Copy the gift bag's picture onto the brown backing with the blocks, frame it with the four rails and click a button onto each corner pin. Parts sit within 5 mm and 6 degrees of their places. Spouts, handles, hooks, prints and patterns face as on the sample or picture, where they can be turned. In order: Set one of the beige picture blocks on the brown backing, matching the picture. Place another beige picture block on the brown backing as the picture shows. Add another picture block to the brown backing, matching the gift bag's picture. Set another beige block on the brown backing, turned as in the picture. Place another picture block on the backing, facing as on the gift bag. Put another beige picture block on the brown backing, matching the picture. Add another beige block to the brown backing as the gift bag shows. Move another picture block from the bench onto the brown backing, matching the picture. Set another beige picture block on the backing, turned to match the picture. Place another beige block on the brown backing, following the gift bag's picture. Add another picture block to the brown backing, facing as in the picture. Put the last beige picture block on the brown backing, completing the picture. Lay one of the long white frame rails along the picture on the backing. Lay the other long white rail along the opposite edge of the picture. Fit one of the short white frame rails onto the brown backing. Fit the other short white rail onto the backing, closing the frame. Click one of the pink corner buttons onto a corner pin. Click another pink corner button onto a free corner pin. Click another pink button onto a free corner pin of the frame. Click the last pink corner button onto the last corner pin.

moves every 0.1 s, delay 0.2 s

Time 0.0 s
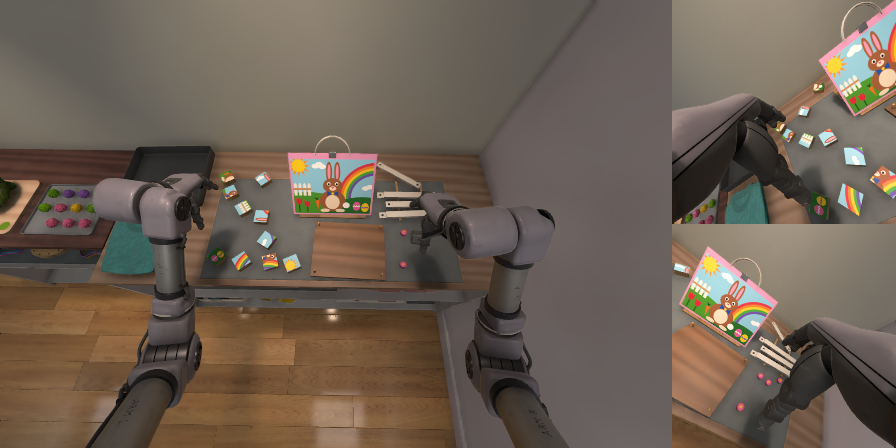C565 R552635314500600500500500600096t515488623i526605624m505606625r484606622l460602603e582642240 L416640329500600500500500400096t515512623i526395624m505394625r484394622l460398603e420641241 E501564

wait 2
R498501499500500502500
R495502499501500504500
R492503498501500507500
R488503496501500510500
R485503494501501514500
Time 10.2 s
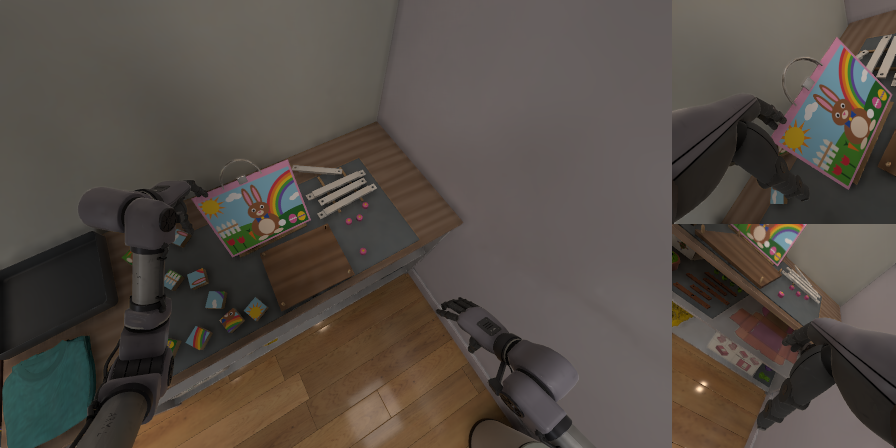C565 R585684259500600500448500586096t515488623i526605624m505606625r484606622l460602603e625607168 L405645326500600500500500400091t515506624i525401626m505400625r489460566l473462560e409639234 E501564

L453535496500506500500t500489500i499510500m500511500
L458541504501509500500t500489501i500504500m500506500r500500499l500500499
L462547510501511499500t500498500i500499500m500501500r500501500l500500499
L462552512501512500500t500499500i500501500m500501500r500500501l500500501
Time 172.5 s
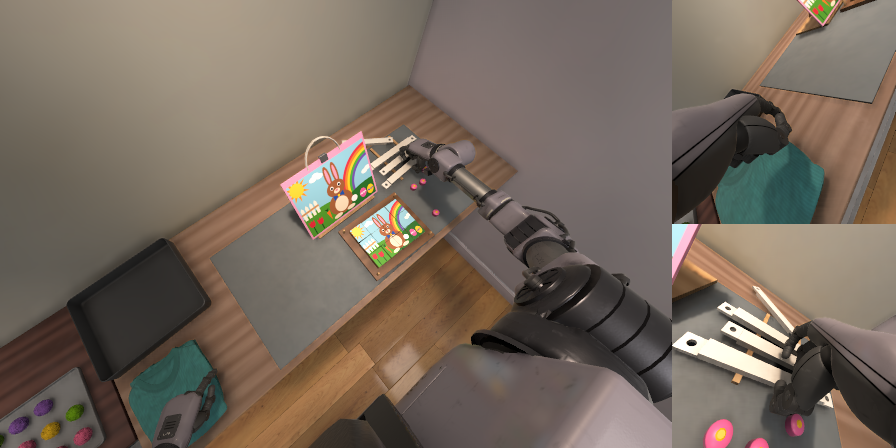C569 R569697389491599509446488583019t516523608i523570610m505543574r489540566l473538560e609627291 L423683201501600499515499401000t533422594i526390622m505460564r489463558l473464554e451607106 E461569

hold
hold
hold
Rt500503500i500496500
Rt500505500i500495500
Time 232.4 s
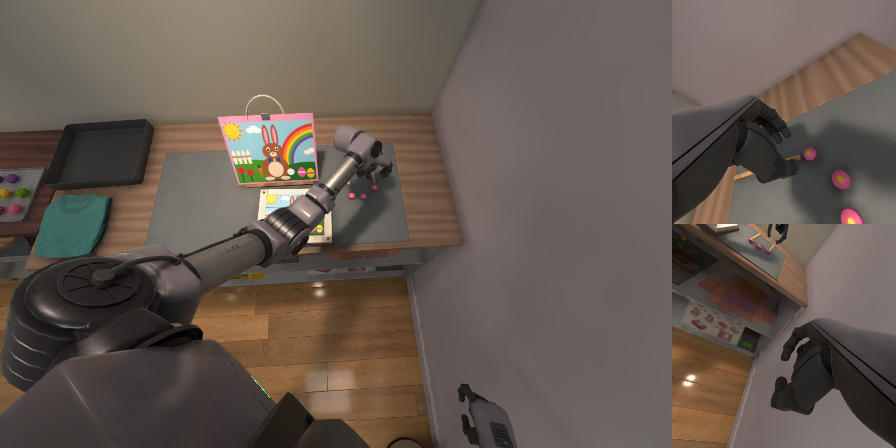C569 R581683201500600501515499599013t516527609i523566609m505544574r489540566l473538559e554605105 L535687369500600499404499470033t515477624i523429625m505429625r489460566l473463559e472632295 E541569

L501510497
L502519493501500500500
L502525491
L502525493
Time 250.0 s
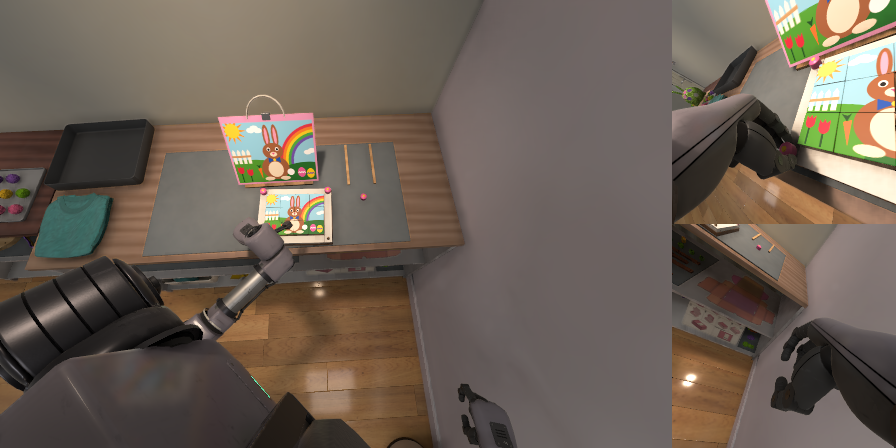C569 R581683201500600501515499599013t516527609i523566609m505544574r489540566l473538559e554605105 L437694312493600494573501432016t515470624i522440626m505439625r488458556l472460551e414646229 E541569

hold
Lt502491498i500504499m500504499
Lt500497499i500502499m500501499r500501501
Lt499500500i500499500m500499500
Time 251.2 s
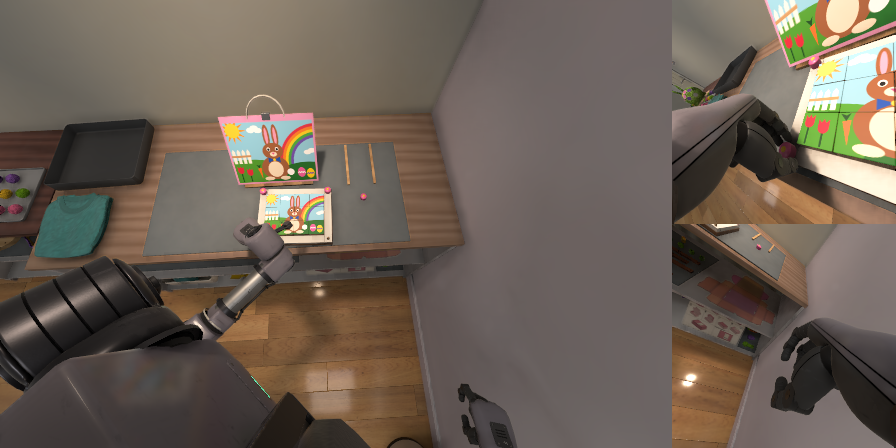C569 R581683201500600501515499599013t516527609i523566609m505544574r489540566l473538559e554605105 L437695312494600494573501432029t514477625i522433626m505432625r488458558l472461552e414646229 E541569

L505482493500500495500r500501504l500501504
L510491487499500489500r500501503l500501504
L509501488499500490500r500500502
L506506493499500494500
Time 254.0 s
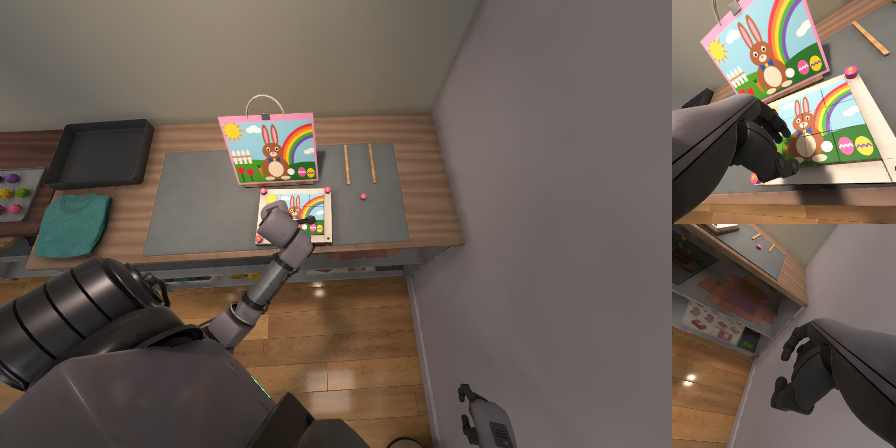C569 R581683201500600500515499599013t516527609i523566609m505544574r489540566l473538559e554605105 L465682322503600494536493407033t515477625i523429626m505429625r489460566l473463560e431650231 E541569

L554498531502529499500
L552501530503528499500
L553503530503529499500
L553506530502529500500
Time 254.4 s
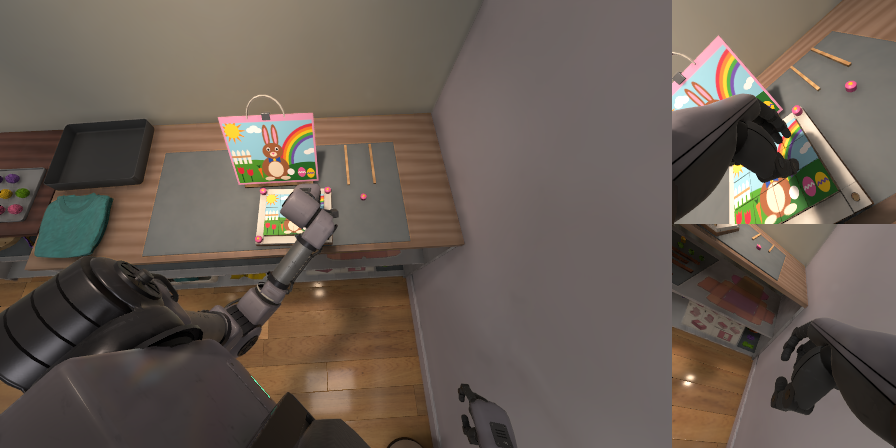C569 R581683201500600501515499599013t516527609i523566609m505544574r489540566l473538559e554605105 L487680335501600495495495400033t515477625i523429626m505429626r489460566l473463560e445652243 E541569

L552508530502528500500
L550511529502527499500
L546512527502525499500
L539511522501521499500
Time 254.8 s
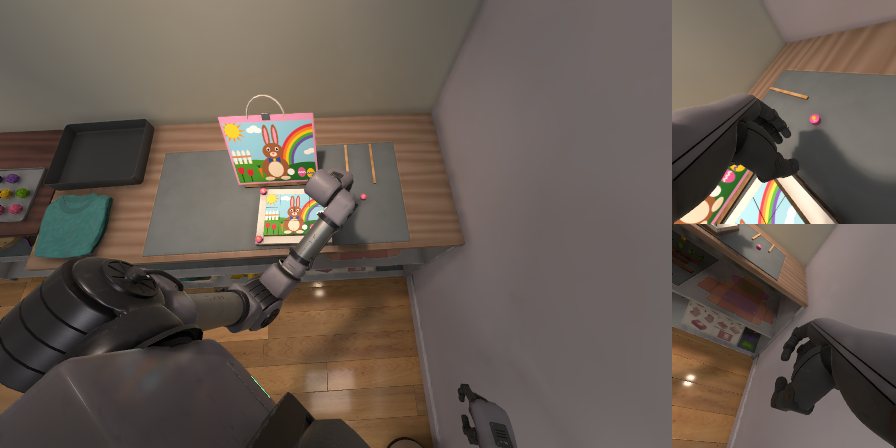C569 R581683201500600501515499599013t516527609i523566609m505544574r489540566l473538559e554605105 L508683348499600498456498410033t515477625i523429626m505429626r489460566l473463560e456651258 E541569

L530509517501516499500
L516506509501509499500
hold
hold
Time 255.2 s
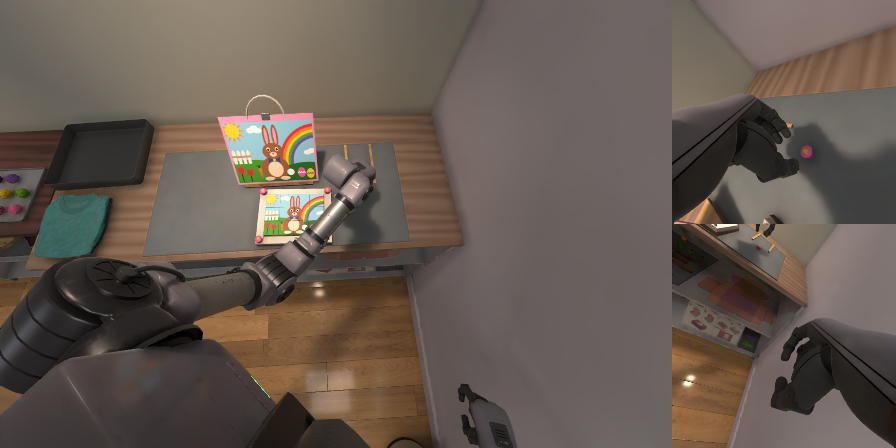C569 R581683201500600501515499599013t516527609i523566609m505544574r489540566l473538559e554605105 L523687357499600500433499426033t515477625i523429626m505429626r489460566l473463560e464646271 E541569

L499501500
L500502500
L502510499
L503519497
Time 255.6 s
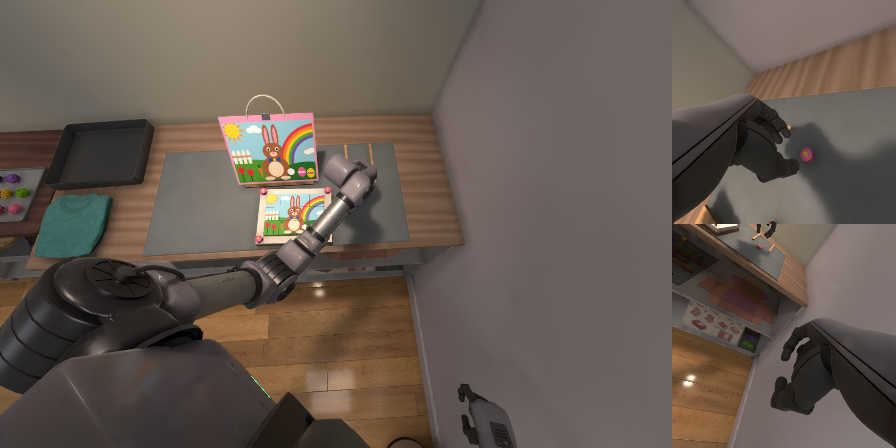C569 R581683201500600501515499599013t516527609i523566609m505544574r489540566l473538559e554605105 L524687357500600500432500427033t515477625i523429626m505429626r489460566l473463560e465646272 E541569

L504524497
L503525497
L502522498
L501519499
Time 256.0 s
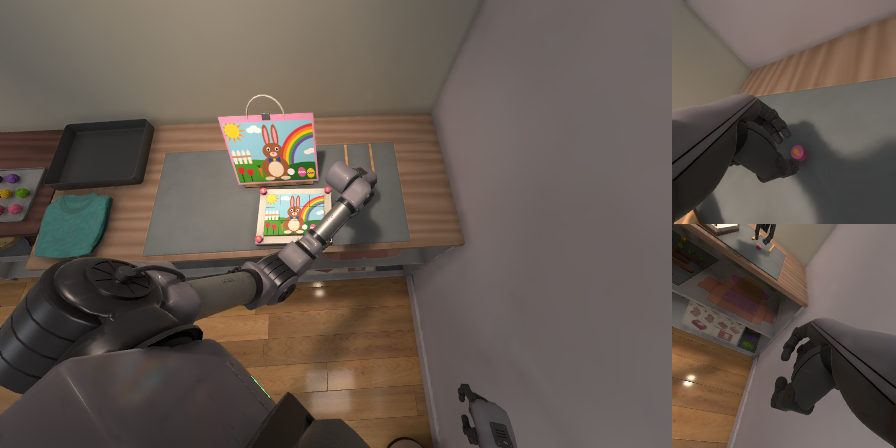C569 R581683201500600500515500599013t516527609i523566609m505544574r489540566l473538559e554605105 L525695357500600500432500427033t515477625i523429626m505429626r489460566l473463560e465646271 E541569

L500511500
hold
L500500500
hold
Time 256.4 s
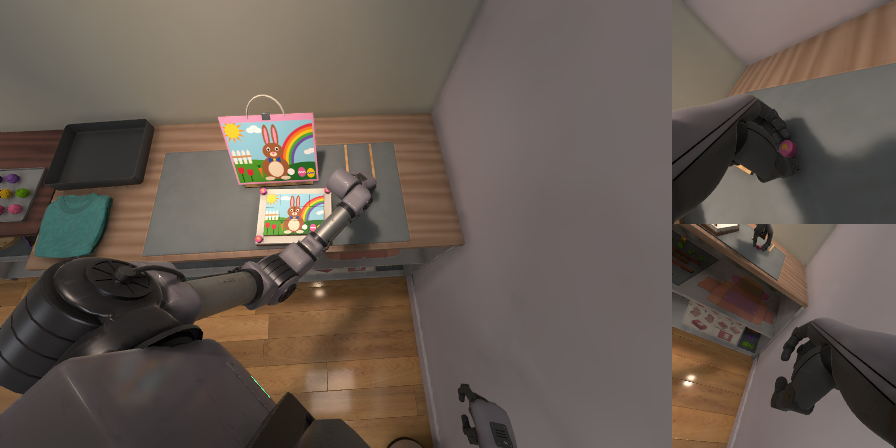C569 R581683201500600501515499599013t516527609i523566609m505544574r489540566l473538559e554605105 L525701356500600500432500427033t515477625i523429626m505429626r489460566l473463560e466646271 E541569

Lt500498500i500503500m500502500
Lt500494500i499506500m500506500
Li499507500
Lt500494500i499507500m500506500
Lt500495500i499507500m500506500
Lt500495500i499507500m500506500
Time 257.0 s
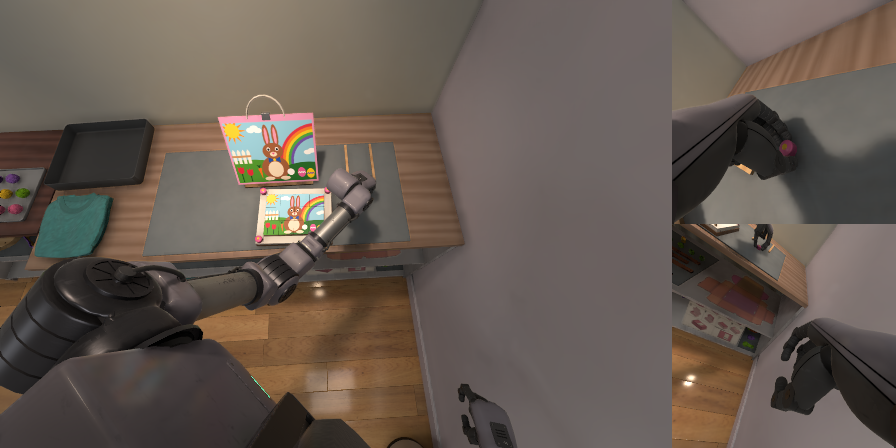C569 R581683201500600501515499599013t516527609i523566609m505544574r489540566l473538559e554605105 L525701356500600500432500427022t515472625i522435626m505435626r489460566l473463560e465646271 E541569

Lt500500499i500502499m500506499
Lt500495498i500505498m500502499
Lt501489497i500506498m500502498r500500498l500500498
Lt501484496i499507498m500503498r500500497
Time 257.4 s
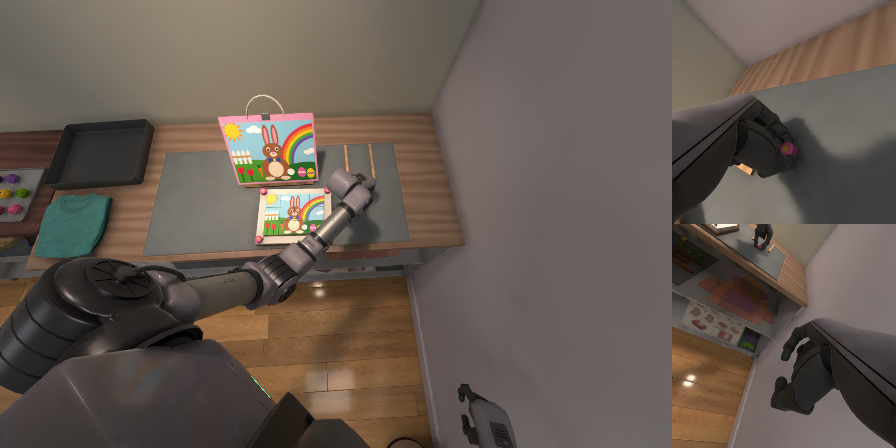C569 R581683201500600501515499599013t516527609i523566609m505544574r489540566l473538559e554605105 L525701356500600500432500427018t515472625i522439626m505440626r489460566l473463560e466646271 E541569

L500498500t502485496m500504498r500500497l500500497
L500488500i499508497m500505498r500500497
L500476500t502487497r500500497l500500498
L500468500r500500497l500500498
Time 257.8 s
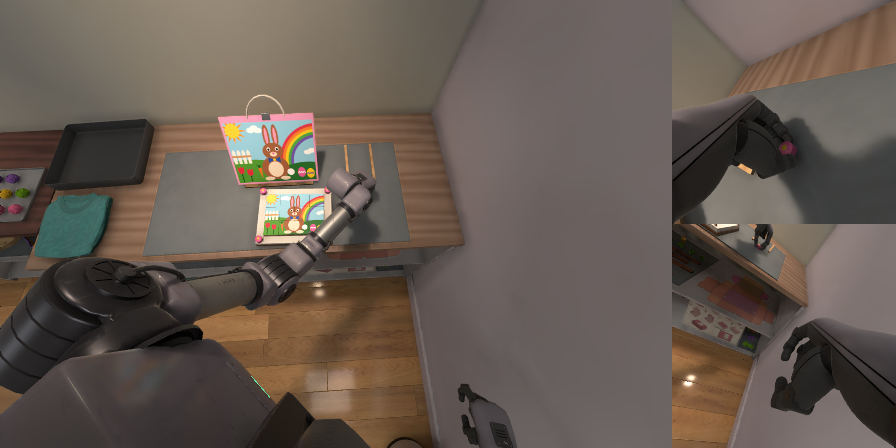C569 R581683201500600501515499599013t516527609i523566609m505544574r489540566l473538559e554605105 L525701356500600500432500427015t514469624i522439626m505439625r489460563l473463557e465646271 E541569

L498466498500501500500
L488470486499506500500i499508498r500499497l500500498
L477479472499511500500
L468488462500514500500r500499498l500499498
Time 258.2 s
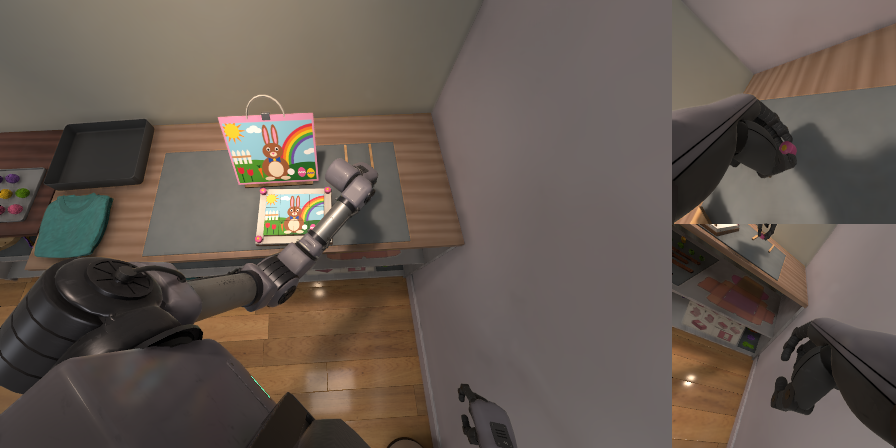C569 R581683201500600501515499599013t516527609i523566609m505544574r489540566l473538559e554605105 L524687355500600501431501427015t515470625i522439626m505440625r489460559l473463555e465646270 E541569

L464493456500517500500
L463498454499518500500r500499499l500499498
L462502454499518500500
L464507457499517500500
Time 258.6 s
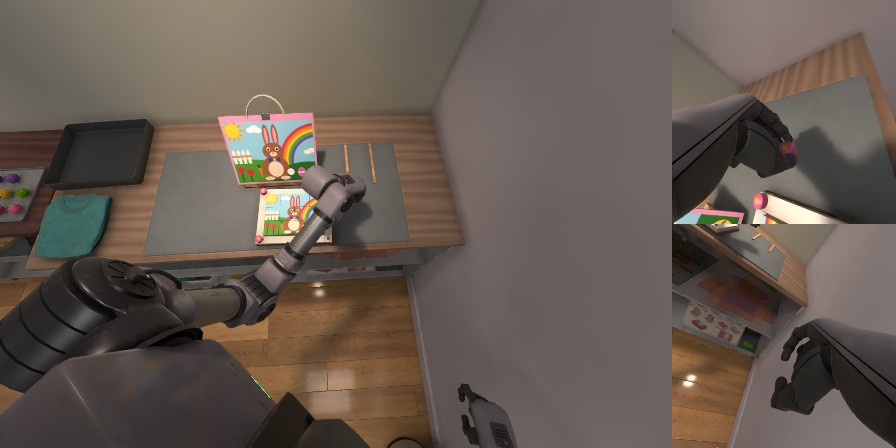C569 R581683201500600500515500599013t516527609i523566609m505544574r489540566l473538559e554605105 L512682339500600501417501444015t515469625i522439626m505440625r488458557l473462552e453651260 E541569

L468510461499516500500r500499499l500499499
L473511467499513500500
L479511474499510500500
L488507485499506500500
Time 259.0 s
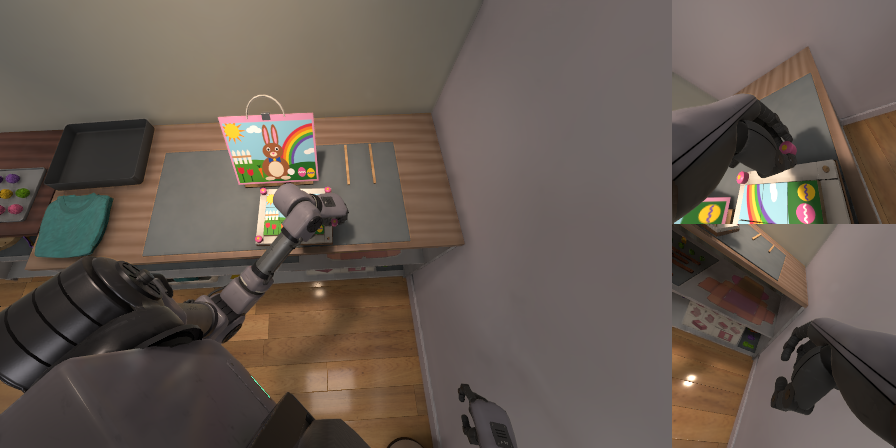C569 R581683201500600500515500599013t516527609i523566609m505544574r489540566l473538559e554605105 L498685321500600501407501464015t515469625i522439626m505440625r488457556l472461551e434652249 E541569

hold
hold
hold
hold
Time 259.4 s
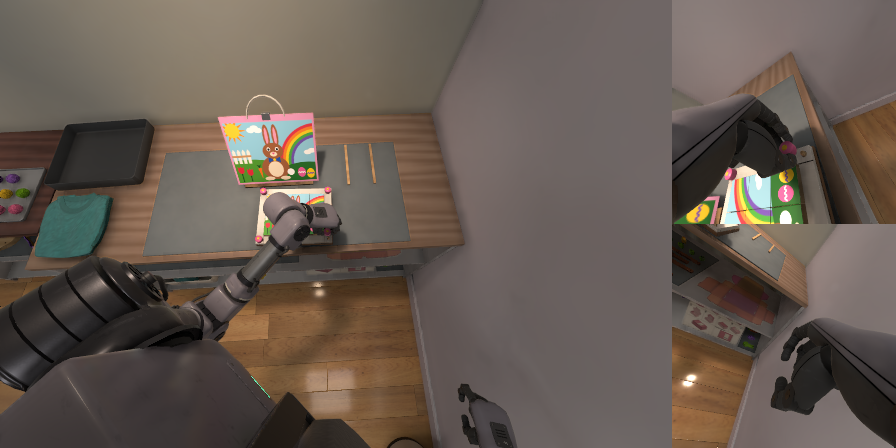C569 R581683201500600501515499599013t516527609i523566609m505544574r489540566l473538559e554605105 L494687316501600500404501471015t515469625i522439626m505440625r488457556l472460551e426651245 E541569

hold
L500508496501500500500
L501514493
L501516492
L500512497
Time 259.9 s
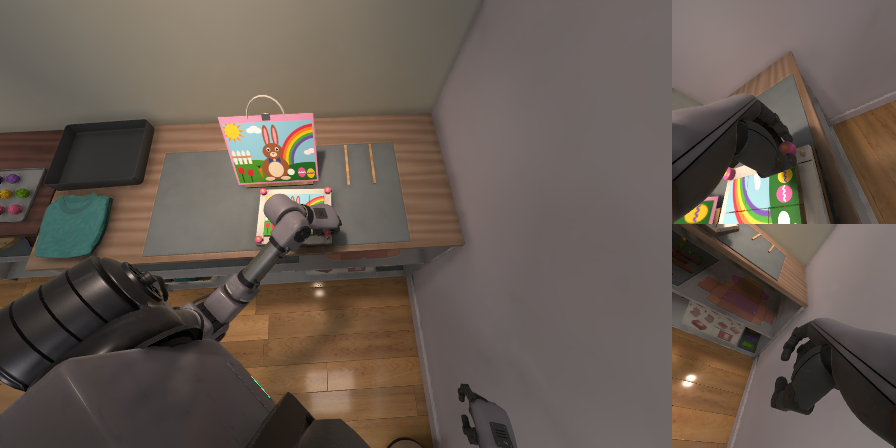C569 R581683201500600501515499599013t516527609i523566609m505544574r489540566l473538559e554605105 L494688316501600500404501471015t515469625i522439626m505440625r488457556l472460551e426651244 E541569

L499510499
L500508500
hold
hold
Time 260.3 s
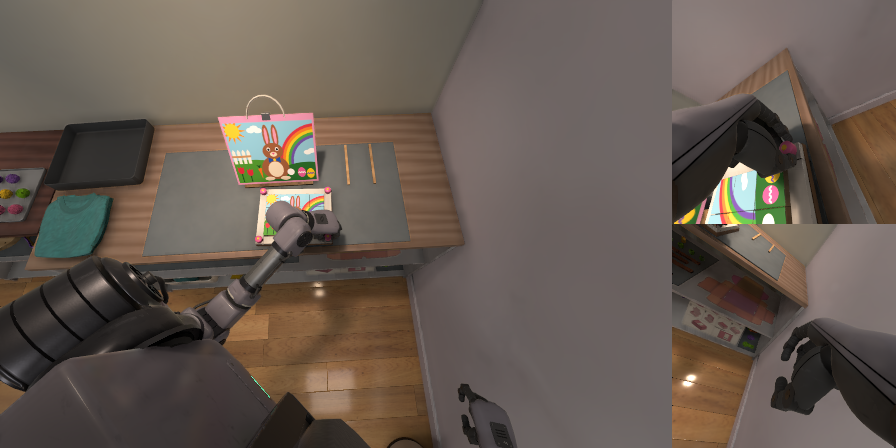C569 R581683201500600501515499599013t516527609i523566609m505544574r489540566l473538559e554605105 L494694314501600501404501471015t515469625i522438626m505440625r488457556l472460551e427651241 E541569

L499500500
hold
Lt502491498i499507498m500504499l500499500
Lt501497499i500502499m500501499l500499500
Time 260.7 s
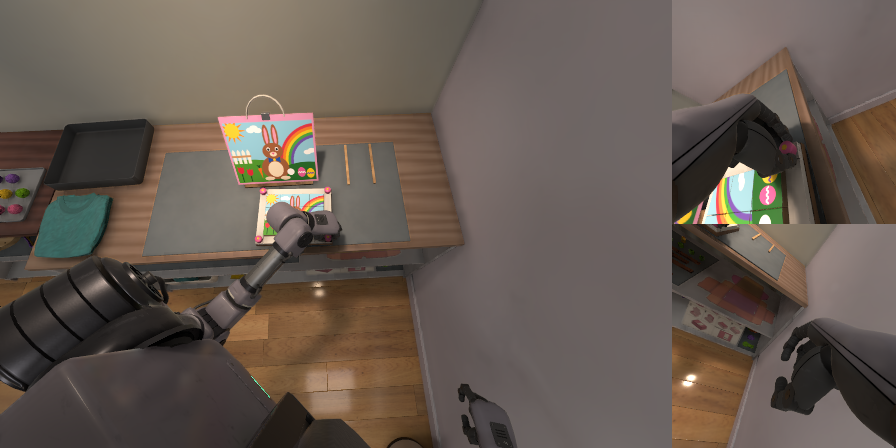C569 R581683201500600501515499599013t516527609i523566609m505544574r489540566l473538559e554605105 L494695314501600500404501471015t515469625i522438626m505439625r488457556l472460551e427651241 E541569

Lt500501500i500499500m500499500l500501500
Ll500501500
Lt500501500
Li500499500m500499500
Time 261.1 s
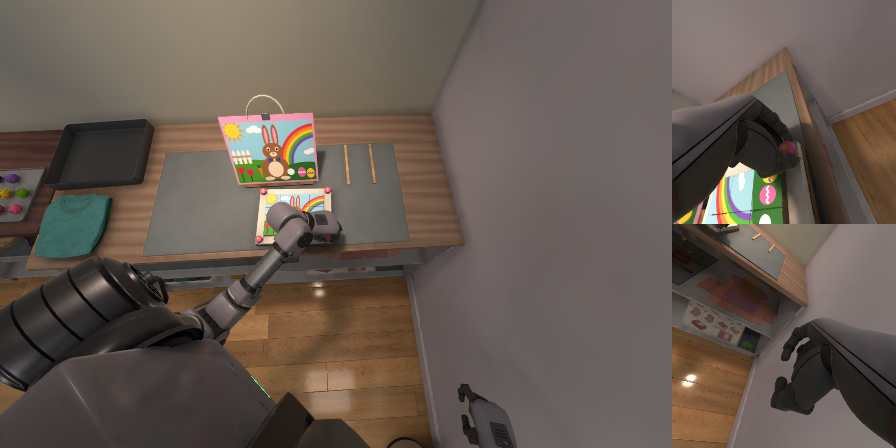C569 R581683201500600501515499599013t516527609i523566609m505544574r489540566l473538559e554605105 L494695314501600501404501471018t515470625i522437626m505438625r488457556l472460551e427651241 E541569

Lt500503500i500497500m500497500
Lt500506499i501492499m500493499r500501503l500501503
L500498500t500507500i501492499m500492500r500503506l500501504
L500490500t500504500i500495499r500503507l500501505
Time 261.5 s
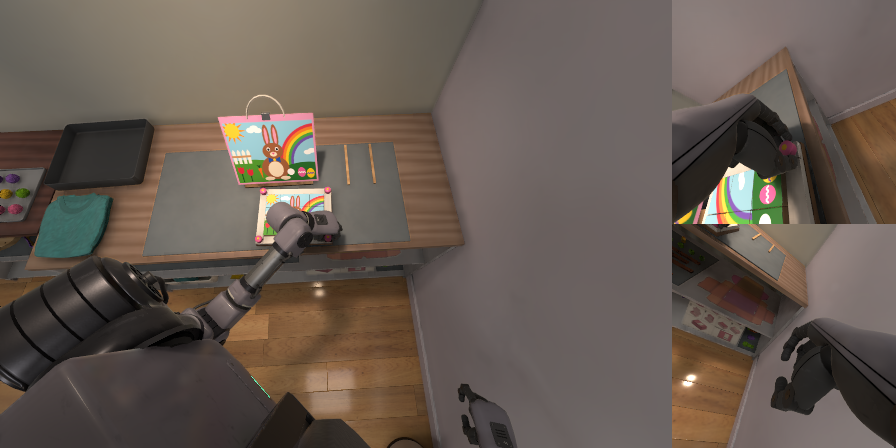C569 R581683201500600501515499599013t516527609i523566609m505544574r489540566l473538559e554605105 L494695314501600501404501471021t515472625i522435626m505437626r488457556l472461551e427651241 E541569

L499482500i500499500m500498500r500501506l500501505
L492483498499500504500i500501500r500500504l500501504
L486491495498500508500r500500503l500500503
L487500495498500508500
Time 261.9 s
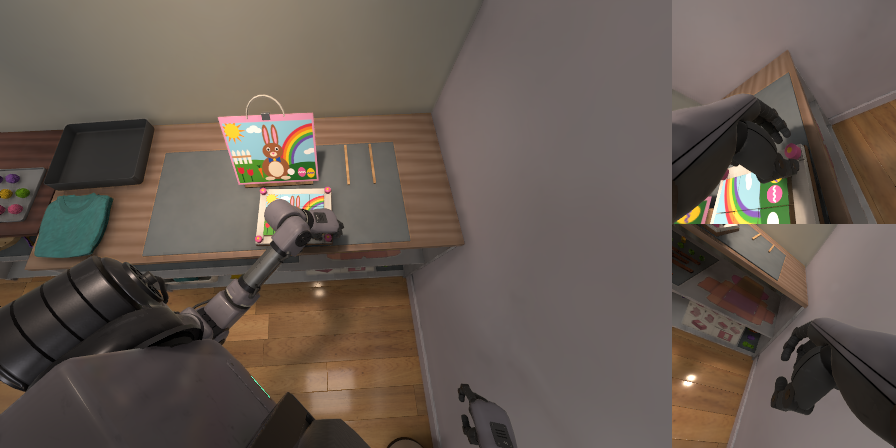C569 R581683201500600501515499599013t516527609i523566609m505544574r489540566l473538559e554605105 L494690314500600501404500471034t515478625i523428625m505429625r489460564l473462557e427651241 E541569

L493506497498500505500
L498508499
L499508500
L499509499
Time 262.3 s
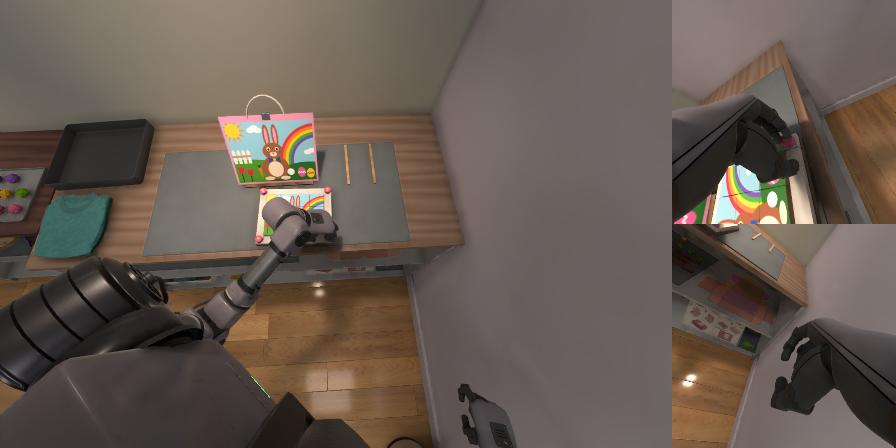C569 R581683201500600500515499599013t516527609i523566609m505544574r489540566l473538559e554605105 L489690312491600498405491471033t515478625i523429625m505429625r489460566l473462559e427651241 E541569

L498512498
L497514497i500496501m500498501
L496515497i501494502
L496515496i501493503m500496503
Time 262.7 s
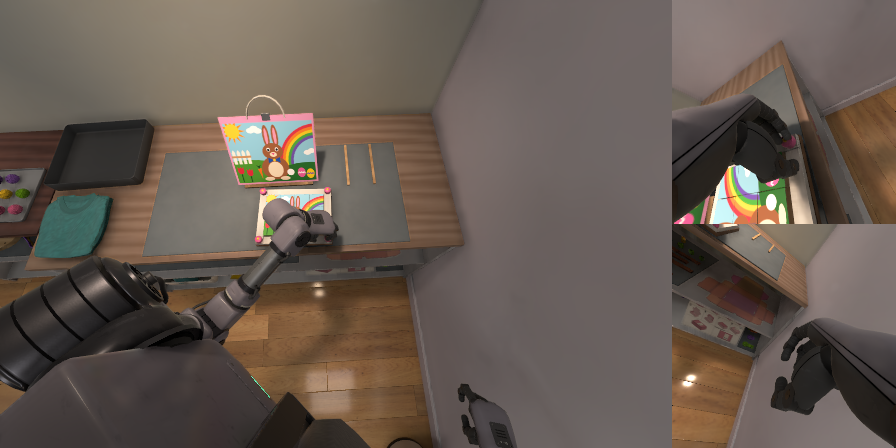C569 R581683201500600501515499599013t516527609i523566609m505544574r489540566l473538559e554606105 L489691312492600498405492471029t515478625i522434624m505432623r489460566l473462559e427651241 E541569

Li501491503m500495503
Li501490504m500493504
Li501488504
L495514496t500501500i501486504m500490504
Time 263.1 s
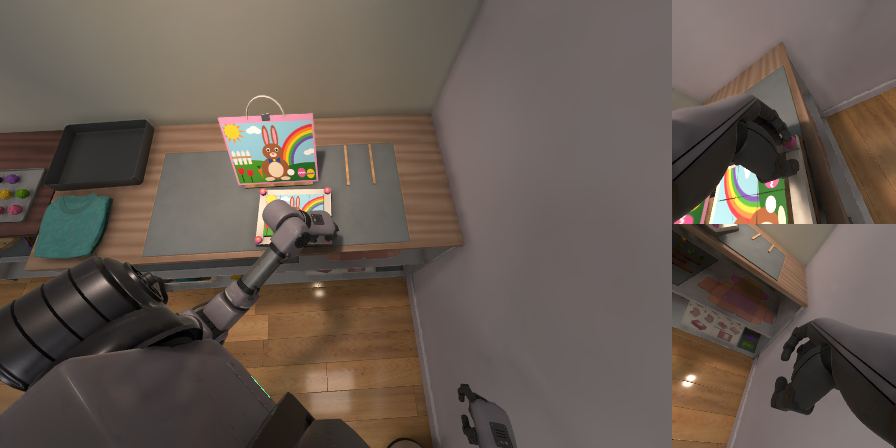C569 R581683201500600501515499599013t516527609i523566609m505544574r489540566l473538559e554606105 L490691312494600499404494471028t515478625i522435623m505433624r489460566l473462559e426651240 E541569

L495509497t500504500i502481502m500486503
L496503498t500508500i502475501m500481502
L498496499t500510500i503471500m500477501
L501490500i503474499m500479500
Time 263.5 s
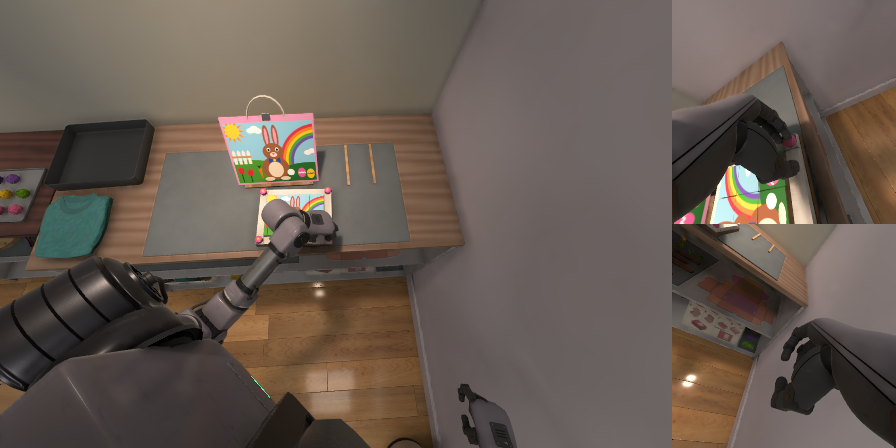C569 R581683201500600501515499599013t516527609i523566609m505544574r489540566l473538559e554605105 L489691312493600499405493471036t515480625i523430625m505428625r489460566l473462559e426651241 E541569

L499481505500498500500i500498499m500490499
L493474510500495500500i499511500m500506499
L484468520501490499500i499513501m500510500
L478465530502485498500i499507500m500509500
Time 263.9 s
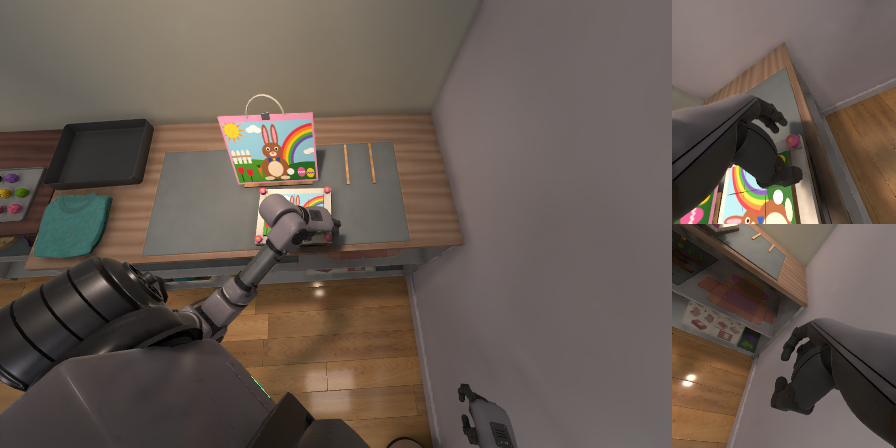C569 R581683201500600500515499599013t516527609i523566609m505544574r489540566l473538559e554605105 L488685313492600498405492469066t515488625i525407625m505407625r489460566l473462559e425651243 E541569

L472462537502481497500m500504500
L470462539502480497500
L470466538502480496500
L472473536501481496500
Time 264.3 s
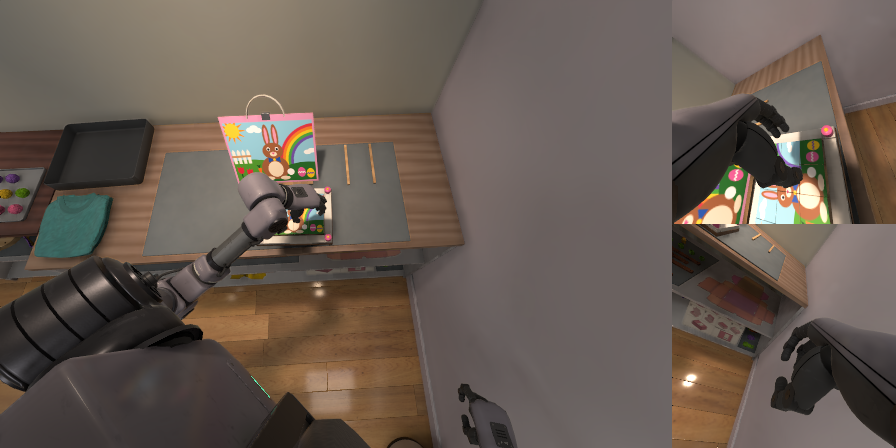C569 R581683201500600501515499599013t516527609i523566609m505544574r489540566l473538559e554605105 L478670326495600499414495449056t515489625i524417625m505417625r489460566l473462559e408646258 E541569

L477480530501484497500
L483486524501488498500
L491493513501493499500
hold
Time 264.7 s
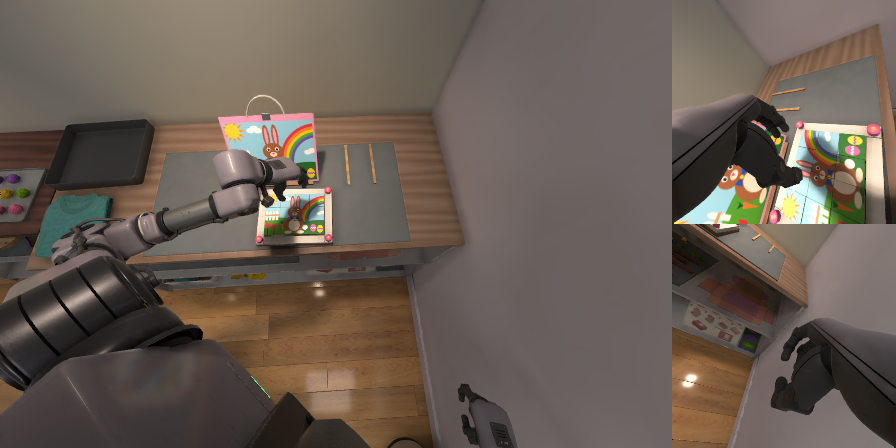C569 R581683201500600501515499599013t516527609i523566609m505544574r489540566l473538559e554605105 L468659339500600500430500429056t515489625i524417625m505417625r489460566l473462559e381620280 E541569

hold
hold
hold
hold
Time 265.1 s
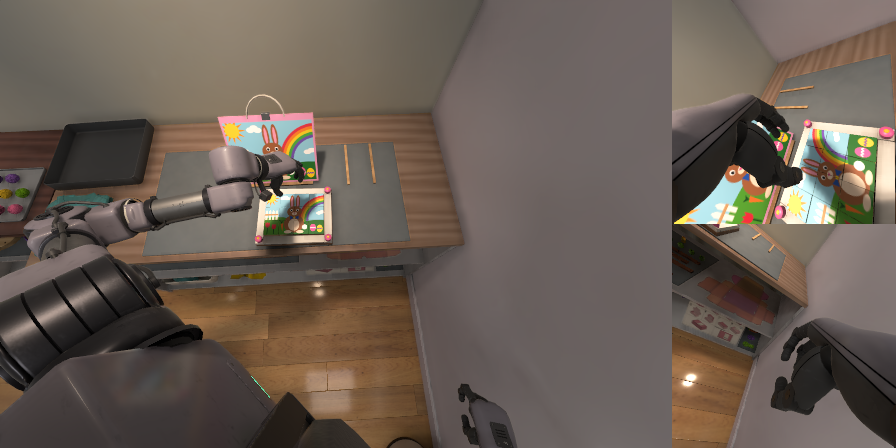C569 R581683201500600500515499599013t516527609i523566609m505544574r489540566l473538559e554605105 L466658341500600500432500426056t515489625i524417625m505417625r489460566l473462559e376611285 E541569

hold
hold
hold
hold
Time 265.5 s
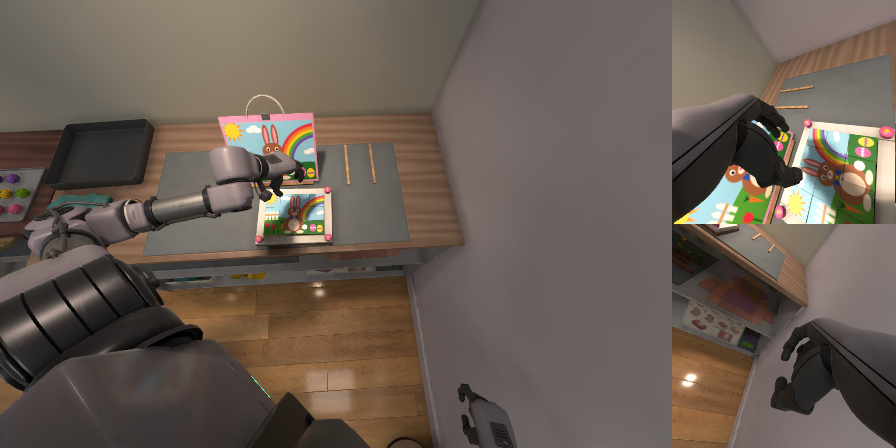C569 R581683201500600501515499599013t516527609i523566609m505544574r489540566l473538559e554605105 L466658341500600500432500426056t515489625i524417625m505417625r489460566l473462559e376611285 E541569

hold
hold
hold
hold
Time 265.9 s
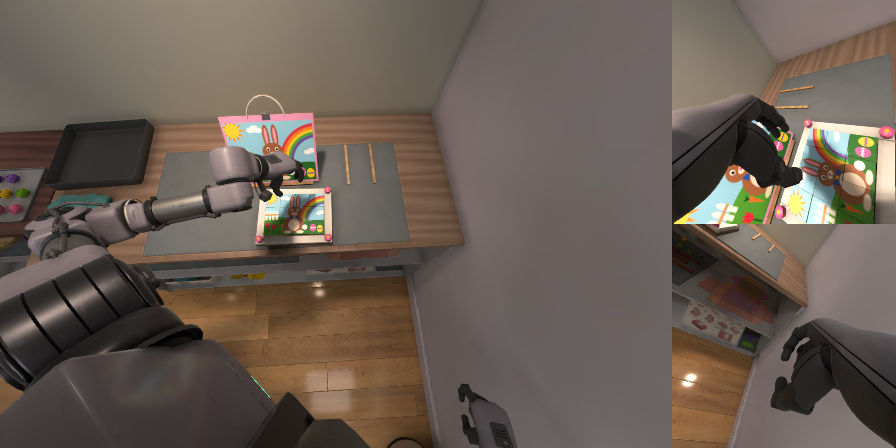C569 R581683201500600501515499599013t516527609i523566609m505544574r489540566l473538559e554605105 L466658341500600500432500426056t515489625i524417625m505417625r489460566l473462559e376611285 E541569

done
